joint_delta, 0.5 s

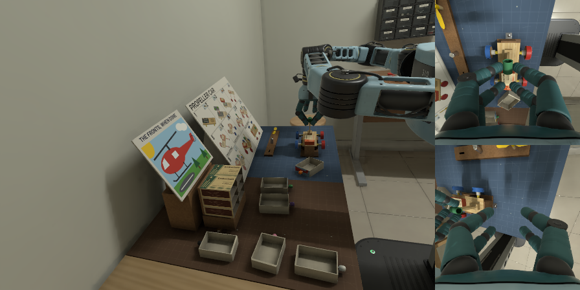R joints 85 77 -74 126 -77 77 -44, 412 -207 106, 16 38 -91, 9 -93 -37, 41, tips 19 -29 131, 19 29 131, -19 29 131, -19 -29 131. L joints 95 5 -82 88 -87 98 -97, 413 -64 108, 2 0 -100, -100 0 -2, 13, tips 18 15 130, 19 -14 131, -19 -11 129, -19 11 129. Torso joints 564. Base. Camera 407 847 450, 35 -84 -41, -94 -32 -14

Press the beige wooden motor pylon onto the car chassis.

R500500500500500500500501t500500500i500500500m500500499r500500500 L498500498501498498501501t500501500i500499500m500499500r500501500 B500500500
